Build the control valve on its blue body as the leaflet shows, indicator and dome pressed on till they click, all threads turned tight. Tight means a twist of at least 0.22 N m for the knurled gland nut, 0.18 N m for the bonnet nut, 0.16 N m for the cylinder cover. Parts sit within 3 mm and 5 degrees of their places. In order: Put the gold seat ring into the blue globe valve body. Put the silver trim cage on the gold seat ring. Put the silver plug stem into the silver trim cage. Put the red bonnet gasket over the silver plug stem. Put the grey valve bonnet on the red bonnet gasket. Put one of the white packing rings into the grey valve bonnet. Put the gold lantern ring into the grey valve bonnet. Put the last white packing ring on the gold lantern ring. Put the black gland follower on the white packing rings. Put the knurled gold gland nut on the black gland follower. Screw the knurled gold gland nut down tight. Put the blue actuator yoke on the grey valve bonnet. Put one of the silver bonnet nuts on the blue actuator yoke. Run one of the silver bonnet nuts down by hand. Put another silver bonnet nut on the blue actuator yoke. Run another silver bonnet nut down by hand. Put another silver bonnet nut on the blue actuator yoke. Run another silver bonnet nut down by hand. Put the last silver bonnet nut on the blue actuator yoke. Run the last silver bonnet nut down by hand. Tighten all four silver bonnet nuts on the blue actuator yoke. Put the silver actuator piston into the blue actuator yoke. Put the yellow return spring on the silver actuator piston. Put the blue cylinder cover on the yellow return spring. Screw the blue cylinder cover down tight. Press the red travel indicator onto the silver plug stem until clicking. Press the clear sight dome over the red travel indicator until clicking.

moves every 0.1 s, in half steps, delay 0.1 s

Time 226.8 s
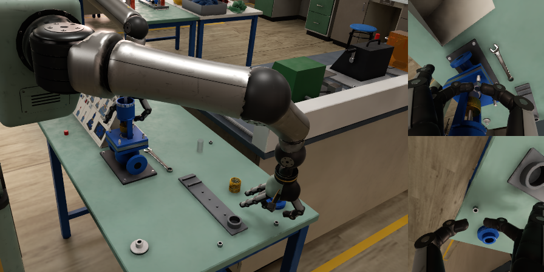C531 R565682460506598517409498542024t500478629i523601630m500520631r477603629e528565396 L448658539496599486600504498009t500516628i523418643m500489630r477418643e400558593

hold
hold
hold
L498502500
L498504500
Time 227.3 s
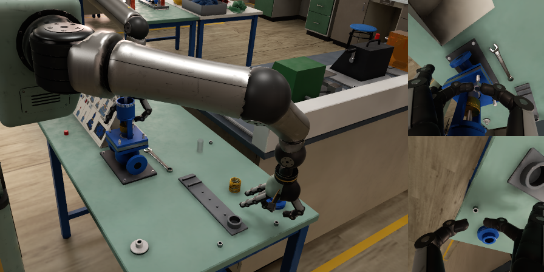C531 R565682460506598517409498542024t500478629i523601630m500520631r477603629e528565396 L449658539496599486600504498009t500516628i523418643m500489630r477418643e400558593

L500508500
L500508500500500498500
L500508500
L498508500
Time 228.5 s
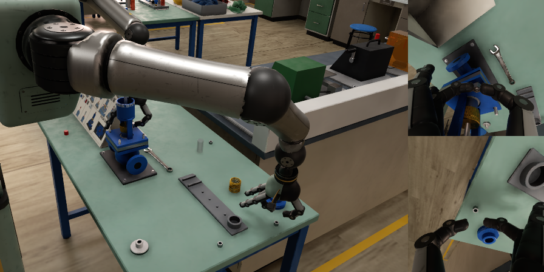C531 R565682460506598517409498542024t500478629i523601630m500520631r477603629e528565396 L449663539496599486600503498008t500516628i523418643m500489630r477418643e401561593

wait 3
Lt500498499m500503498
L500498500t500499500m500501500
Lt500501500m500499500
hold
Lt500502500m500499500
Lt500502500
Lt500503500m500498500
Lt500502500m500498499
Lt500501500m500498499
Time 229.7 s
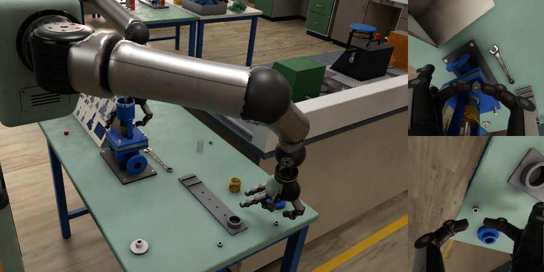C531 R565682460506598517409498542024t500478629i523601630m500520631r477603629e528565396 L449663539496599486600503498015t500519629i523418643m500486631r477418643e401561593

Li500495497m500498500r500495497
Lt500499500i500488493m500498500r500488493
Li500486492r500484490
Li500487492r500486490
Li500490492r500491493
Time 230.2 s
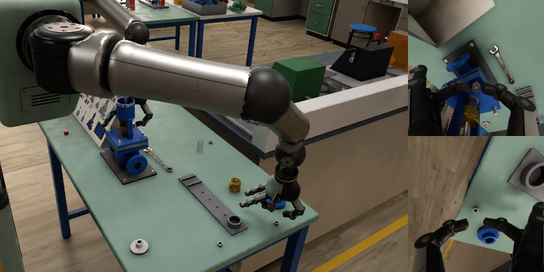C531 R565682460506598517409498542024t500478629i523601630m500520631r477603629e528565396 L449663539496599486600503498017t500518628i523406636m500484630r477405636e401561593

Lr500494495
L498500494498500500500
L501500484492500496500i500498498
L503500478488498493500i500495496
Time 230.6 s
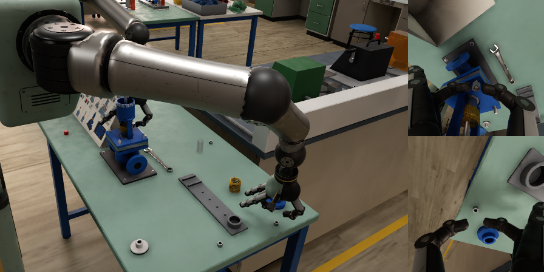C531 R565682460506598517409498542024t500478629i523601630m500520631r477603629e528565396 L450663538497599485600503498017t500518628i523403634m500484630r477398629e401561593

L511500484
L516500501
L517498529
L504498544i500498498
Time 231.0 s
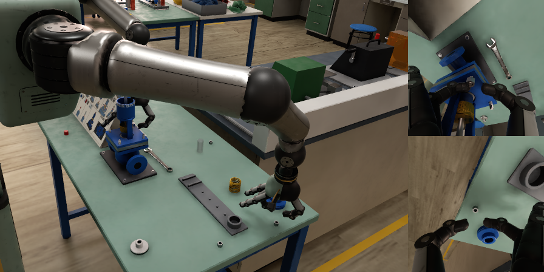C531 R565681460506598517409498542024t500478629i523601630m500520631r477603629e528565396 L452663536499598480600501498017t500518628i523399631m500483630r477398629e400562593

L478498537500500498500
L460500506m500508497
L461500468i500497498m500503499
L484498449
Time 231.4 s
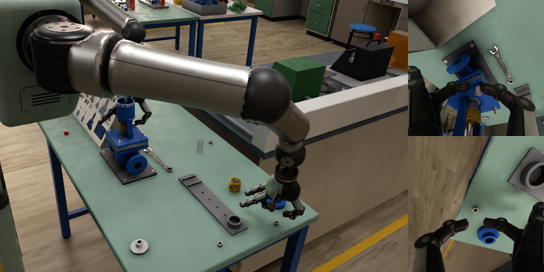C531 R565682460506598517409498542024t500478629i523601630m500520631r477603629e528565396 L448663541500598480600500499018t500519629i523400631m500483630r477398629e393562594

L514500463i500498498
L538500498t500495499
L535498532t500498499e518490497
L510500545t500499500
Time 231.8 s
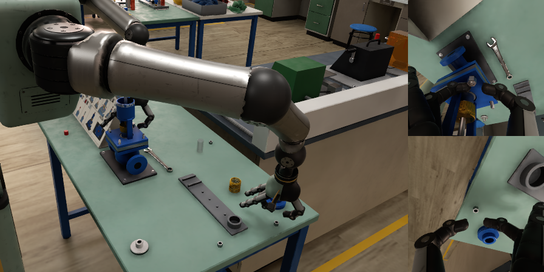C531 R565682459506598517409498542024t500478629i523601630m500520631r477603629e528565396 L451663536499598480600500498017t500519629i523397629m500484630r477398629e399563593

L480498535
L460498506m500507497
L461500468m500503499
L484498451m500501500
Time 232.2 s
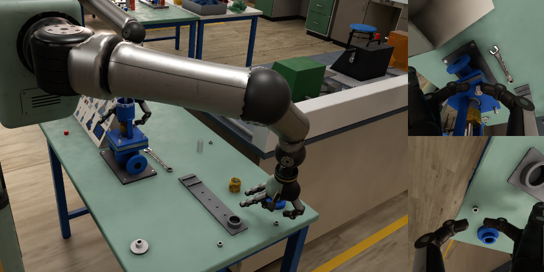C531 R565682460506598517409498542024t500478629i523601630m500520631r477603629e528565396 L448663541500598480600500499018t500519629i523397629m500483630r477398629e394562594

L514500465
L538500498t500496498
L535500530
L510500545
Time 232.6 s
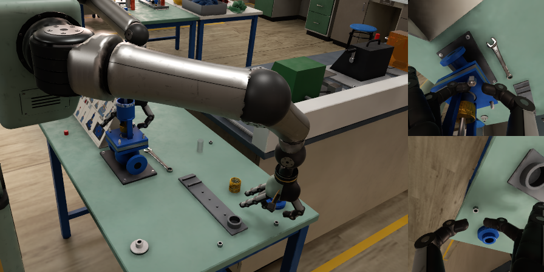C531 R565682459506598517409498542024t500478629i523601630m500520631r477603629e528565396 L452663536499598480600501498019t500518629i523397629m500482631r477398629e399563593

L478498535e468490508
L460500506m500507497
L463500468m500503499
L484498451m500501500
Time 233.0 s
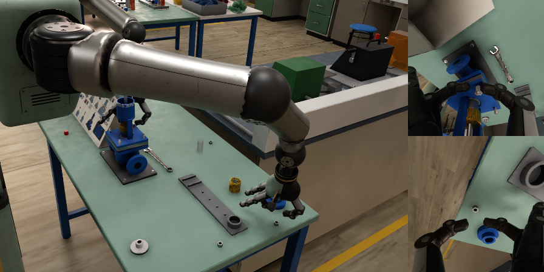C531 R565682460506598517409498542024t500478629i523601630m500520631r477603629e528565396 L448664541500598480600500499018t500519629i523397629m500483630r477398629e394561594

L514500463t500497499
L536500498t500496499
L535498532
L510498545
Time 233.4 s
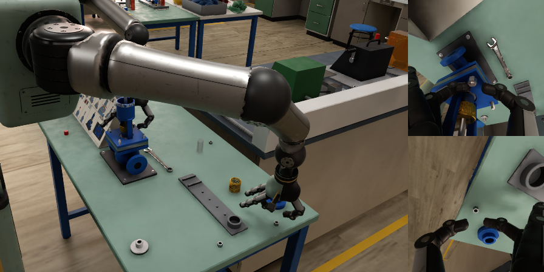C531 R565682459506598517409498542024t500478629i523601630m500520631r477603629e528565396 L452664536499598480600501498018t500518629i523397629m500482631r477398629e399563593

L480498535t500501500
L460500506t500501500m500507497
L461500468
L484498451m500501499e522500495
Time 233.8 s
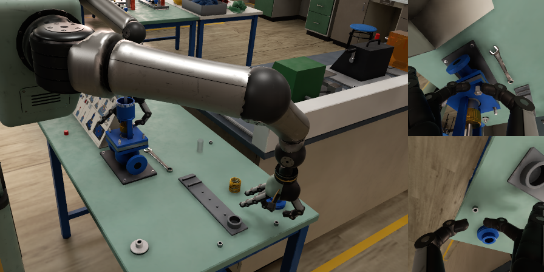C531 R565682460506598517409498542024t500478629i523601630m500520631r477603629e528565396 L448663541500598480600500499018t500520629i523397629m500484631r477398629e394562594

L514500465t500497499
L538500498t500495498
L535500530t500498499
L510500545m500499501
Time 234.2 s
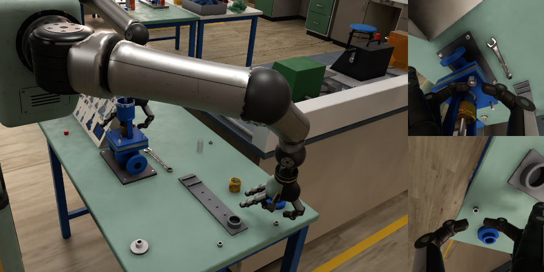C531 R565682459506598517409498542024t500478629i523601630m500520631r477603629e528565396 L451664536499598480600500498017t500519629i523397629m500484630r477398629e400562593

L480498537m500504499
L460500508m500507498
L462500466
L484498449m500501500
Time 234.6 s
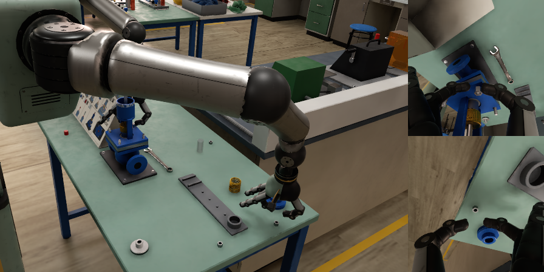C531 R565682460506598517409498542024t500478629i523601630m500520631r477603629e528565396 L448664541500598480600500499019t500520629i523397629m500483631r477398629e394562594

L514500463
L538498498t500496499
L535498532
L510500547t500499500e490490504
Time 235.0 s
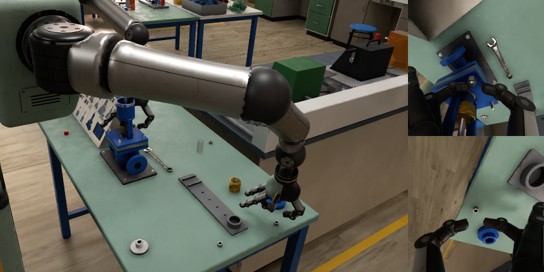C531 R565682459506598517409498542024t500478629i523601630m500520631r477603629e528565396 L451664536499598480600500498017t500519629i523397629m500484631r477398629e399563593

L478500537m500505498e470490509
L460500506m500507497
L462500466m500503499
L486498451
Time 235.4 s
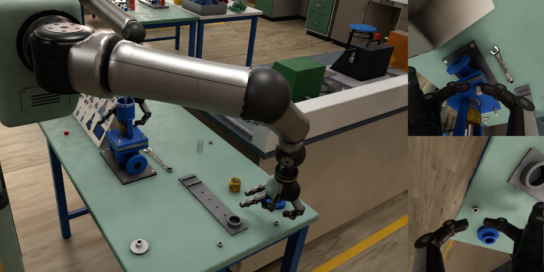C531 R565682460506598517409498542024t500478629i523601630m500520631r477603629e528565396 L448664541500598480600500499018t500520629i523397629m500484630r477398629e394562594

L514500465
L536500496t500496498
L535500530t500498499
L510500545t500499500m500499500
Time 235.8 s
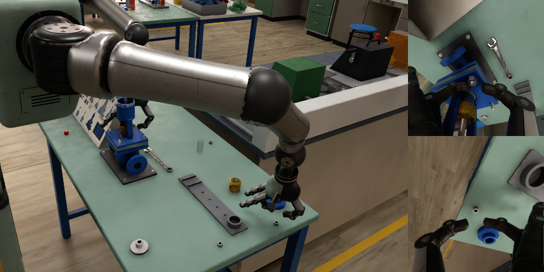C531 R565682459506598517409498542024t500478629i523601630m500520631r477603629e528565396 L452664536499598480600501498018t500518629i523397629m500483631r477398629e399563593

L480498537m500504499
L459500510m500507498
L461500468
L484498449m500501500e522502495
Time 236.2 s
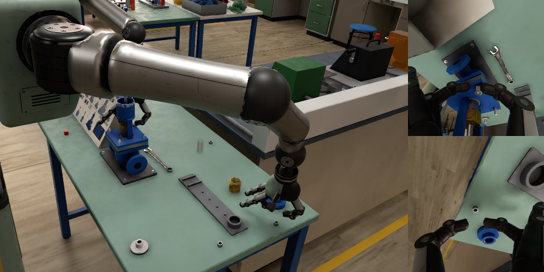C531 R565682460506598517409498542024t500478629i523601630m500520631r477603629e528565396 L448664541500598480600500499018t500519630i523397629m500483631r477398629e393562594

L514500463e547498488
L537500490
L528500501t500498499
L508500502
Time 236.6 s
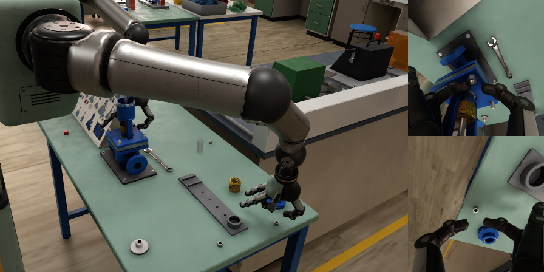C531 R565682459506598517409498542024t500478629i523601630m500520631r477603629e528564396 L452664535499598480600500498016t500518629i523397629m500484631r477398629e400562593

Lt500500499
hold
L500498508
L505500530
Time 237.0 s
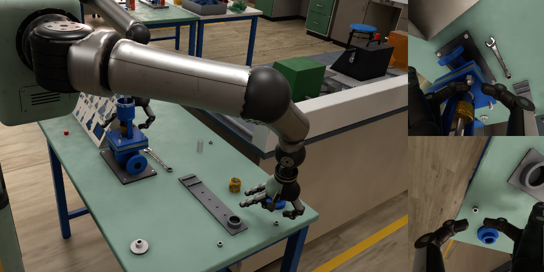C531 R565682460506598517409498542024t500478629i523601630m500520631r477603629e528564396 L452664536499598480600500498017t500518628i523397629m500484631r477398629e401562592

L500500546m500500499
L478500543m500503498
L459502510m500507497
L461502468t500500501m500504499
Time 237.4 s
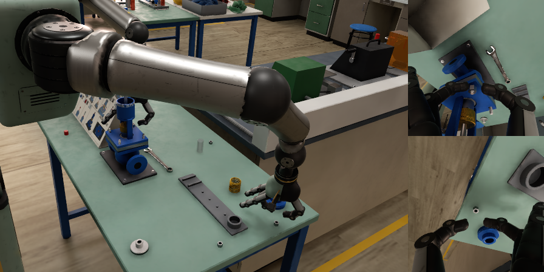C531 R565682459506598517409498542024t500478629i523601630m500520631r477603629e528565396 L451664542500598480600500499020t500518628i523397629m500481631r477398629e396562594

L484498451m500501500
L514500463
L536500496t500496499
L535500530t500497500
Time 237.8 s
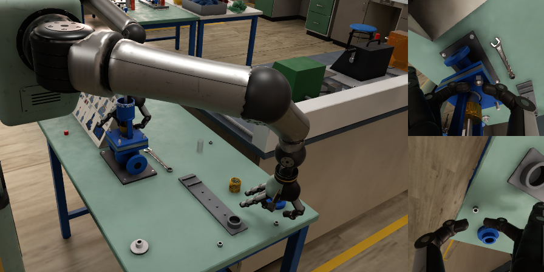C531 R565682459506598517409498542024t500478629i523601630m500520631r477603629e528564396 L450664535499598480600500498017t500519629i523397629m500484630r477398629e398563594

L510500545t500499500
L480500537
L460500508m500507499e468492508
L461500468t500501500
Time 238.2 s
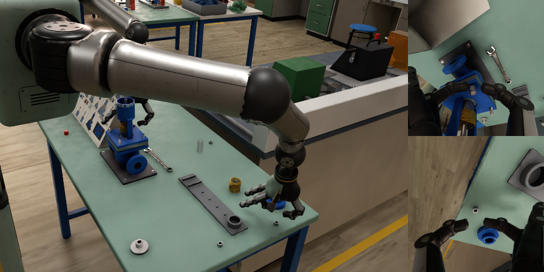C531 R565682460506598517409498542024t500478629i523601630m500520631r477603629e528564396 L449664542499598480600500499018t500518629i523397629m500482631r477398629e396562594

L484498451m500501500
L514500461
L536500496t500496499
L533500532
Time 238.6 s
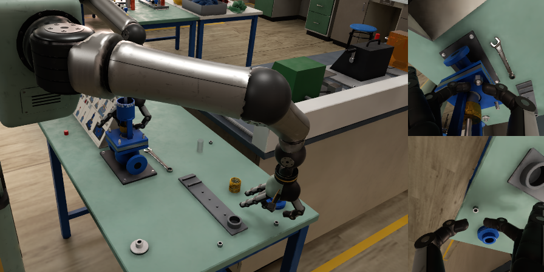C531 R565682459506598517409498542024t500478629i523601630m500520631r477603629e528565396 L450664535499598480600500498017t500519629i523397629m500484631r477398629e398562593

L510500547t500499500
L478500537
L460502508m500507498
L461500468
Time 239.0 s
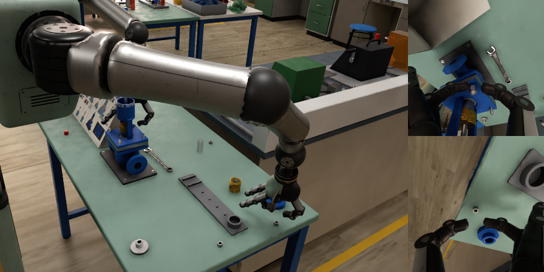C531 R565682460506598517409498542024t500478629i523601630m500520631r477603629e528565396 L449664542499598480600500499018t500518629i523397629m500482631r477398629e396562594

L484498449m500501500
L514502461
L536502496
L535500532t500498499e518492495
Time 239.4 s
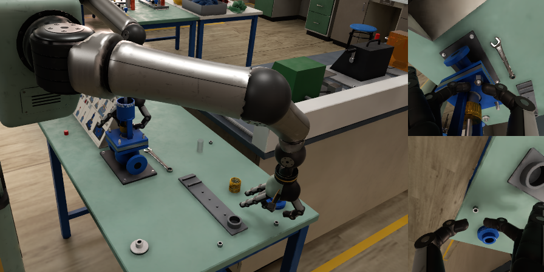C531 R565682460506598517409498542024t500478629i523601630m500520631r477603629e528565396 L450664535499598480600500498017t500518629i523397629m500484631r477398629e398563594

L510500545
L480500539t500500499
L459502510t500501500m500507498
L461500468
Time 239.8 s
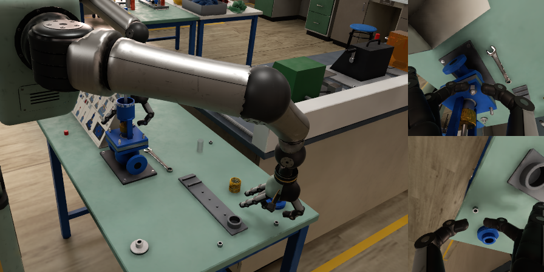C531 R565682460506598517409498542024t500478629i523601630m500520631r477603629e528564397 L449664542499598480600500499017t500517628i523397629m500482631r477398629e396562594

L482498449m500501500
L502500456t500497500
L517500487t500495499
L515500513
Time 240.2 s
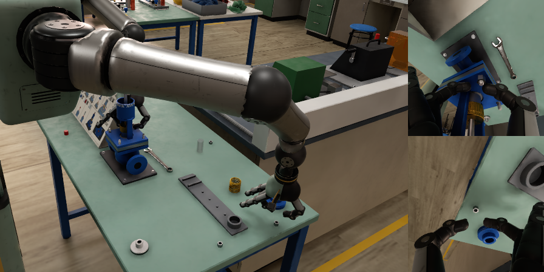C531 R566682460506598517409498542024t500478629i523601630m500520631r477603629e528564397 L448664535499598480600500498018t500519629i523397629m500484631r477398629e397563594

L505500524t500499500
L499500518
Lm500499500
hold
